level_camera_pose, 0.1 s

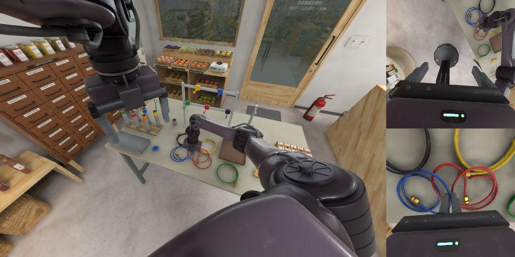R -3 743 487, 0 100 -1, 96 0 -27, 5. L -121 213 216, 0 100 0, 85 0 53, 110. Camera 786, 0 72 70, 100 0 0
R499686372500600499596500473005 L470553304500600500585500553110

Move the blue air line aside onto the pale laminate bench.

R492686371500600499596500473000
